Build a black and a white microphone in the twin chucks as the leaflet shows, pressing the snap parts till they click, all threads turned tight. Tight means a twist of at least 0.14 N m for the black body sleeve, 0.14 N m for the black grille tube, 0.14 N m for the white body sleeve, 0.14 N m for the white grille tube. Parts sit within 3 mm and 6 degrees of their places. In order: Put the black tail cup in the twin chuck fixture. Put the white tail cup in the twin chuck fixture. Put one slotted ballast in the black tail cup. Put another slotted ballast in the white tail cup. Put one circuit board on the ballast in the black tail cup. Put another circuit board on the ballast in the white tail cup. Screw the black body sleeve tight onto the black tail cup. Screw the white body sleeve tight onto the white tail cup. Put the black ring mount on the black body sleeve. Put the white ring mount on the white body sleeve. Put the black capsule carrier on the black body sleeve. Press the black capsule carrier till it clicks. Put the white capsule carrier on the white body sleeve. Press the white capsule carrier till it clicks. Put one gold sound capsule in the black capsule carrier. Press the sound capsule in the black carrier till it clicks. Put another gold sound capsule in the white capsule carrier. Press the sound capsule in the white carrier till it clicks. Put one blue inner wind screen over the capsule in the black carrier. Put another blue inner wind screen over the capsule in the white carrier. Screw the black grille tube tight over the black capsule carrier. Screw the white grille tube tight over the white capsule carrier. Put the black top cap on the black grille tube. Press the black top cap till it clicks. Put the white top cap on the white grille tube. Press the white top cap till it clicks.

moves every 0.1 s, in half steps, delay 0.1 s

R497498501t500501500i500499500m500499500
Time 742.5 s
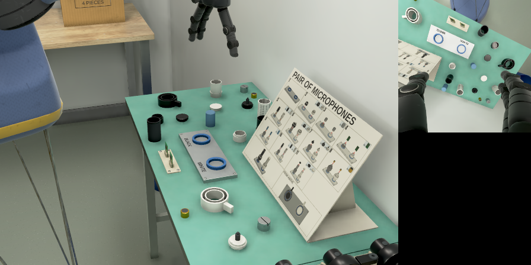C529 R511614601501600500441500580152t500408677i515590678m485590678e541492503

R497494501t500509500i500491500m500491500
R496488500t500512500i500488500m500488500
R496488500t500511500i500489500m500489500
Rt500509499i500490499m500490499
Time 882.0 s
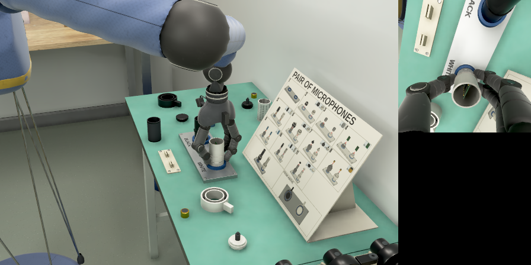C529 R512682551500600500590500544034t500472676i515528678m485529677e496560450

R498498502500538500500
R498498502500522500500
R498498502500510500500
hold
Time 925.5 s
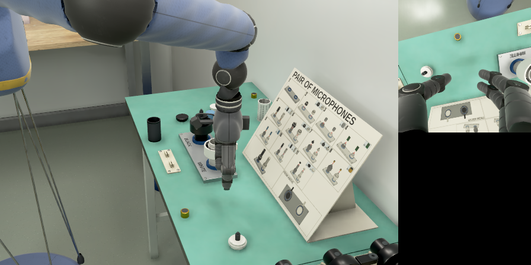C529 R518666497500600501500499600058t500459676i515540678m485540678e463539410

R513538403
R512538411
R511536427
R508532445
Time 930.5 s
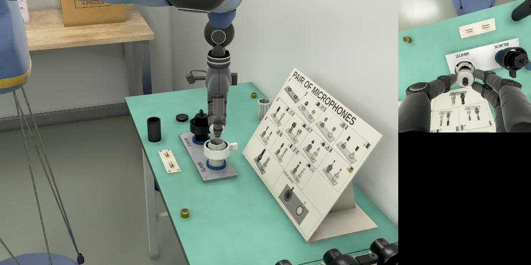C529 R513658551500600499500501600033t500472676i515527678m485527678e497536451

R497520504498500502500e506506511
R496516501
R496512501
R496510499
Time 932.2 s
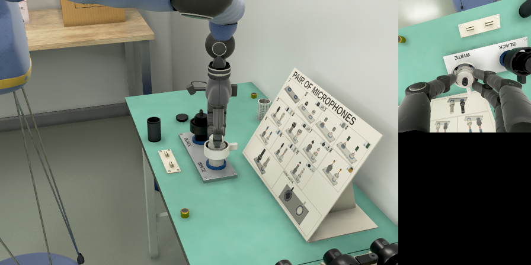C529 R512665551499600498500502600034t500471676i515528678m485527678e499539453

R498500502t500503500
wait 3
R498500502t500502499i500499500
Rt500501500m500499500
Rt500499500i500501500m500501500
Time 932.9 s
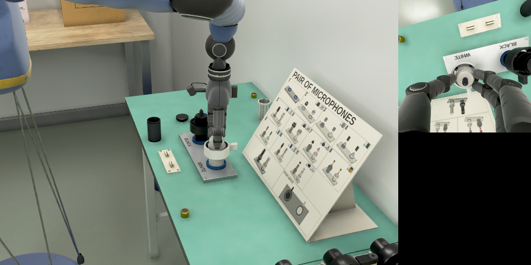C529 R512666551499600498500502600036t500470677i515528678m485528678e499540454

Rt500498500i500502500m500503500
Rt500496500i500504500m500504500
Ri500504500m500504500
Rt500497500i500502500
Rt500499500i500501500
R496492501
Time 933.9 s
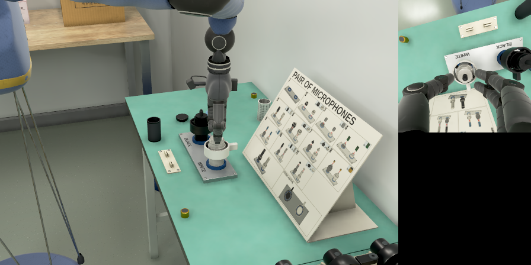C529 R512659551500600500500500600044t500466677i515532678m485533678e497537451

R497472526
R497490540
R497500538
R497502528
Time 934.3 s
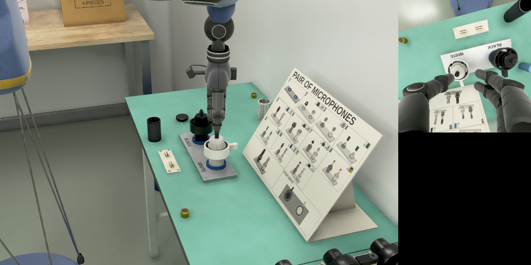C529 R512656558499600500500500600044t500466677i515532678m485533678e500534457

R496500513
hold
hold
R498498502
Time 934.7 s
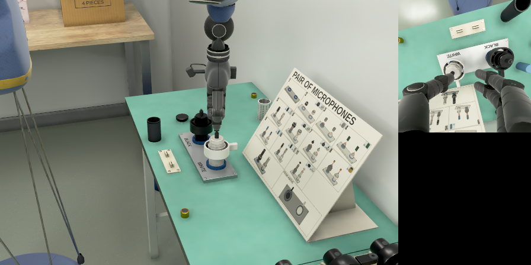C529 R512656559500600500500500600044t500466677i515532678m485533678e501534458

hold
hold
R498500502
R498502502
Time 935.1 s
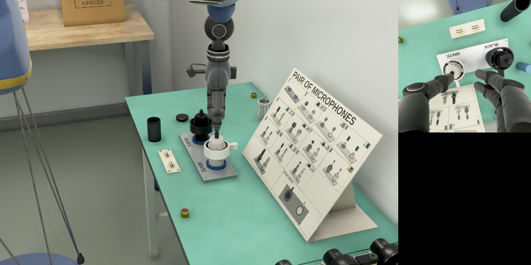C529 R512656559500600500500500600044t500466677i515532678m485533678e501535458

R498506502
R496510499
R496510499
R496512499
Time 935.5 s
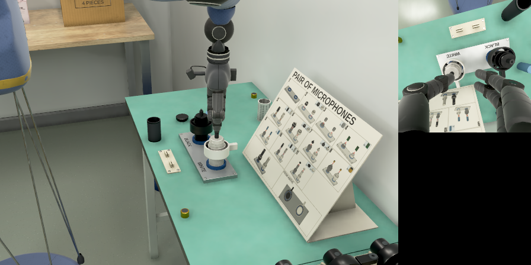C529 R512658559500600500500500600043t500467676i515532678m485533678e501535459

R496514499
R496516499
Rt500497501
Rt500497502
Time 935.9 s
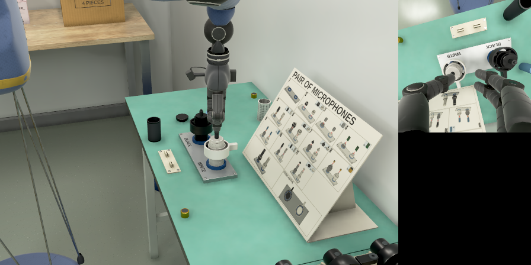C529 R512658559500600499500501600042t500468675i515532678m485533678e502536460

R497506504t500496502
R497500504
R497492504t500496502
R495484503
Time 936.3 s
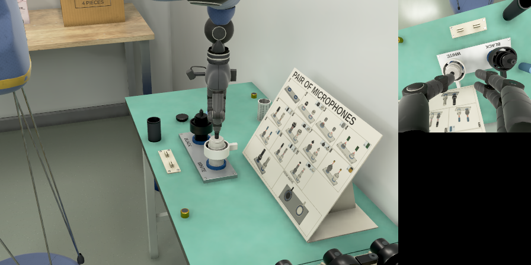C529 R512658559500600499500501600044t500466677i515532678m485533678e501536459

R495486503502500498500
Rt500501500
R496496501t500502499
hold
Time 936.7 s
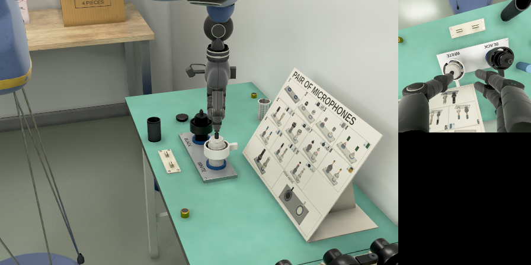C529 R512656560500600500500500600045t500465677i515532678m485533678e501535458

R497496504t500506499i500496500m500495500
R502486513500498500500
R506478525500496498500t500505500i500495500m500494500
R512484549500496498500t500503499m500497499e517488540
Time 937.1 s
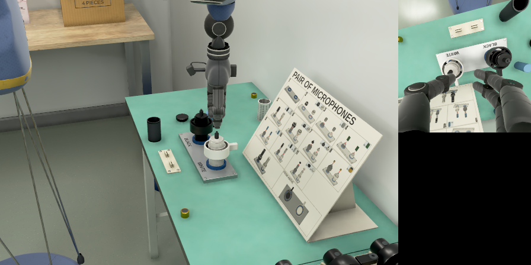C529 R513654562501600500499500600036t500470676i515528678m485528678e502534460

R520494571500496498500t500511497i500492498m500491498e526492568
R530504591501496496500t500503499i500498499m500497499e531502585
R534510606501494496500t500508498i500494498m500493498e533510597
R533514610500494498500t500495502i500503501m500504501e531512601
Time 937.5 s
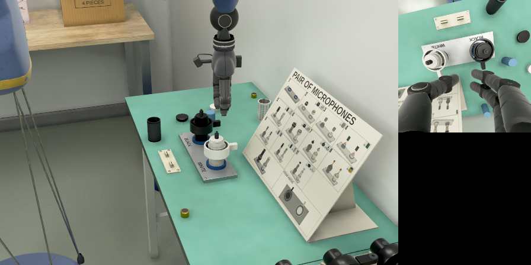C529 R520655581502600501495500600024t500477675i515523677m485522677e509533479

R533518610501494496500e526516602
R533518610501494496500e522518605
R535518612503492496500i500502501e516518604
R534522614503492496500e513522606
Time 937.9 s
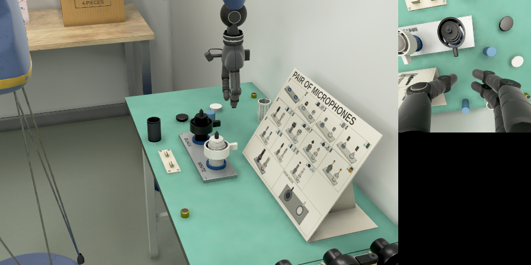C529 R528660605503600501490500600031t500472677i515526678m485526678e514536503

R535520612501494494500e508520605
R535520612501494494500e503522610
R533526610501492496500e499528608
R535520612503492494500e493522608
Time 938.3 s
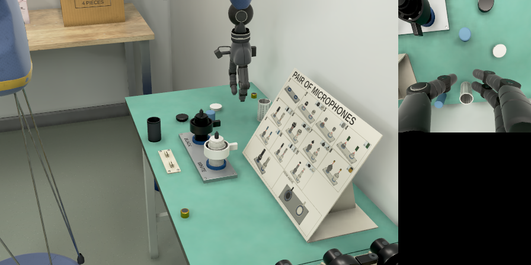C529 R536665629505600501485500599032t500472677i515527678m485526678e515540529

R533528610503494494500e488528610
R535526610503494494500
R535526610501494496500
R532528603501494496500
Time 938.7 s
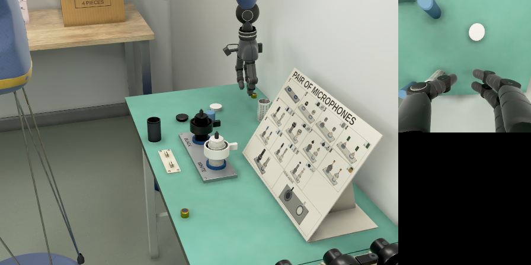C529 R545671653506600502480500598032t500472677i515527678m485526678e511546554

R528528592503494494500
R525528578503494494500
R520524560501496494500
R511522539501496494500
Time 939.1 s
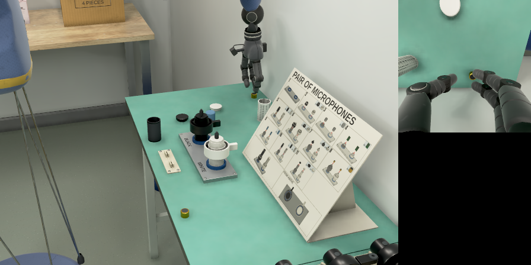C529 R551678671508600502476500597032t500472677i515527678m485526678e504553574

R504520521501496494500
R503510509
R500502502
hold
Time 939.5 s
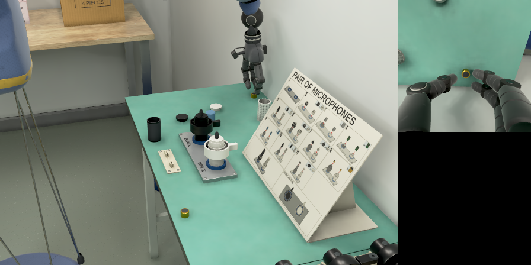C529 R552680674510599503475500597032t500472677i515527678m485526678e502555578

hold
hold
R496508499t500504500i500496500m500496500
R496518499t500505500i500495500e492514513
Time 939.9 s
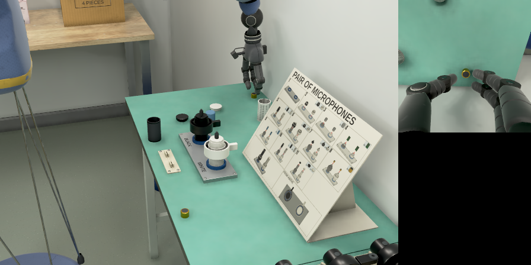C529 R552681674510599503475500597031t500473677i515526678m485526678e502555578

R496522499t500505500i500495500m500495500
R498518502t500505500i500495500m500495500
R498514502t500505500i500495500m500495500
R498506500t500505500i500495500m500495500
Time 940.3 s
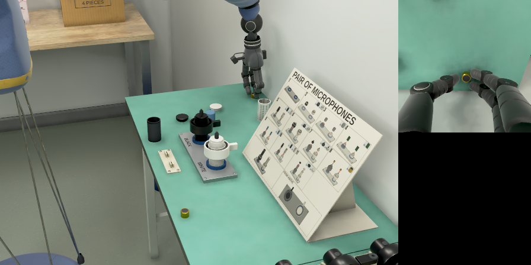C529 R552686674510599503475500597018t500479677i515520678m485520678e502558579

Rt500505500i500495500m500495500
Rt500505500i500495500m500495500
Rt500501500i500499500m500499500
R498498502t500504498i500497498m500498498
Rt500506497i500496498m500496498
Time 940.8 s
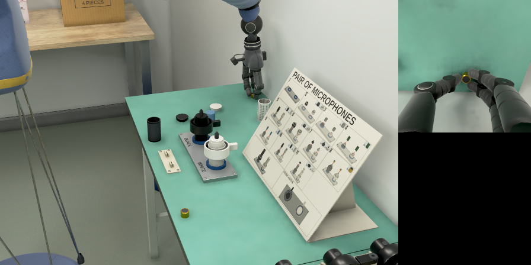C529 R552686674510599503475500597013t500482677i515517679m485517679e502558579

hold
R496494499t500506498i500495499m500495499
R496484499
R495472495
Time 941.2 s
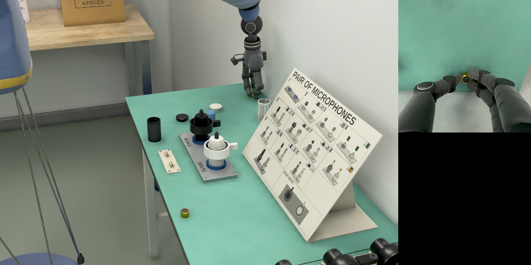C529 R552686674510599503475500597011t500483676i515517678m485516678e502557579

R486464477i500495498
R473462457
R462458438
R455456423e532466410
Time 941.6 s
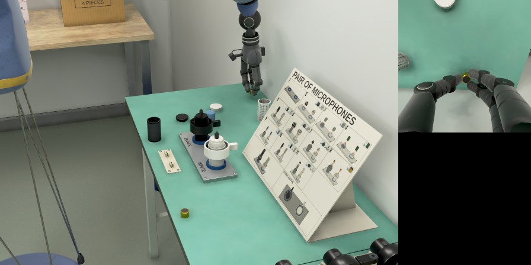C529 R548679667511599503475500597011t500483676i515516678m485516678e508551565

R447456411
R444456405e527466397
R441462400e523470396
R443462400
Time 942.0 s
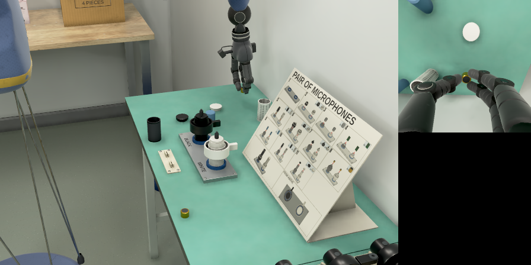C529 R537670647511599504474499597011t500483676i515516678m485516678e514542542

R442462402
R441464400e507474404
R441462400e503474405
R441464400e499476406
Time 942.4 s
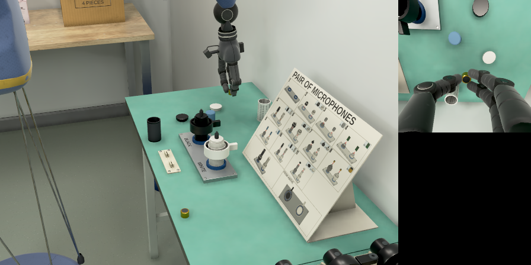C529 R524662625511599504475499597011t500483676i515516678m485516678e515536519

R441468400
R443468400
R444472403
R447478411e486488418
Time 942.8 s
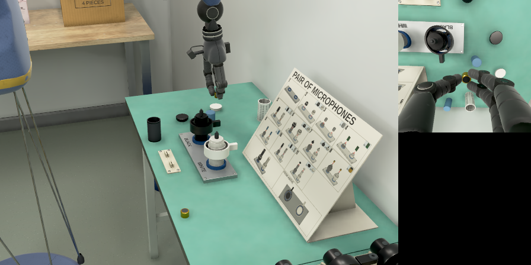C529 R512655603511599504475499597011t500483676i515516678m485516678e513532498

R455486425e486490428
R462492438e488498443
R473502459
R482508474
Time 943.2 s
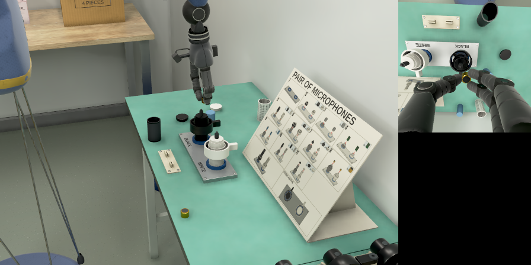C529 R503653588510599504474499597011t500483676i515516678m485516678e511530485

R492508490
hold
hold
hold
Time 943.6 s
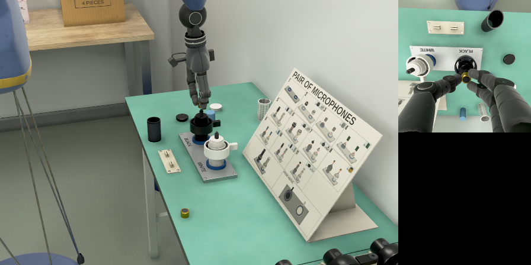C529 R502655586510599503475500597011t500483676i515516678m485516678e510531484

R496502499502500498500t500504499i500496499m500497499
R496506499507500497500i500497499
R498506500t500503499m500498499
R498506502
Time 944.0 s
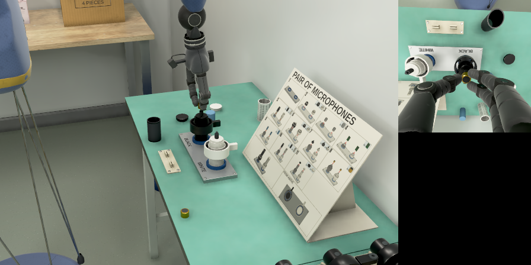C529 R502656586511599506475497597011t500483677i515516678m485516678e510533482

R497506504t500503499i500498499
R498504502
R498502500t500502499m500499500
R498502500
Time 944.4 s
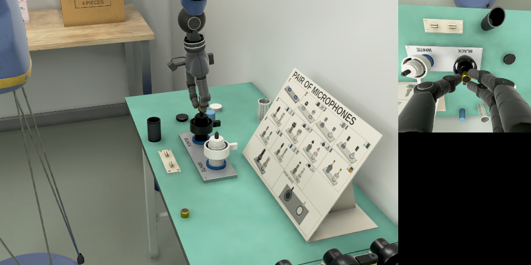C529 R502657586511599506475497597011t500483677i515517678m485516678e510534482

R498502502
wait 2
Ri500499500
Rt500501500m500499500
Rt500499500i500501500m500501500
Rt500498500i500502500m500502500
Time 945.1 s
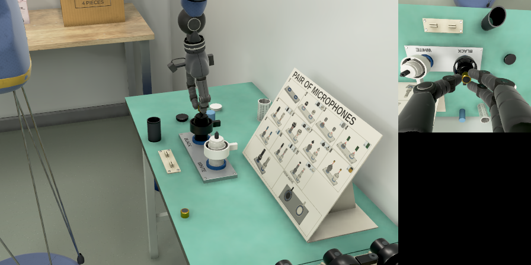C529 R502658586511599506475497597012t500482677i515517678m485517678e510534482

Rt500496500i500504500m500504500
Rt500495500i500505500m500505500
Ri500505500
Ri500502500
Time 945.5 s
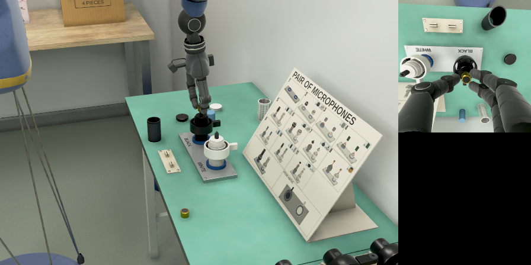C529 R502658586511599506475497597022t500477677i515522678m485521678e510534482

R496494501500500502500
R498486502494500511500
R502478502488500520500
R501474506491500517500
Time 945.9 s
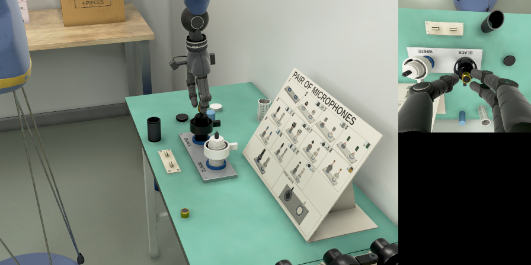C529 R502656586503600502475499597023t500476677i515523678m485522678e510533484

R496478509e501484516
R490486521
R488492530
R491498529
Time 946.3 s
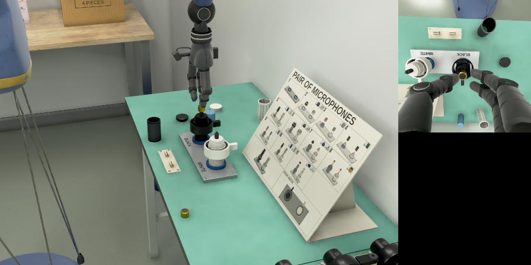C529 R501653590500600500475500597023t500476677i515523678m485522678e511530489

R492502523
hold
hold
hold
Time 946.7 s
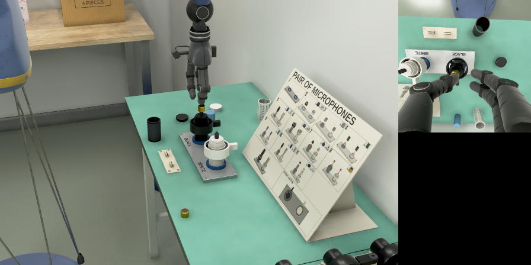C529 R500654592500600500475500597023t500476677i515523678m485522678e512531492

R498498502
hold
hold
R496500501
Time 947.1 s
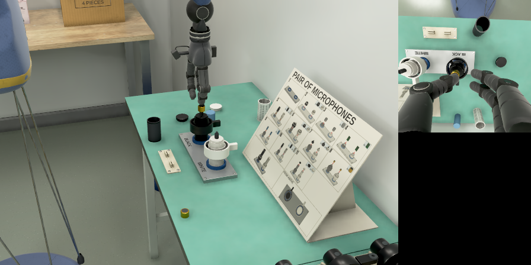C529 R500654593500600500475500597023t500476677i515523678m485522678e512531492

R496502501
R498506502
R498508500
R498510500t500499500
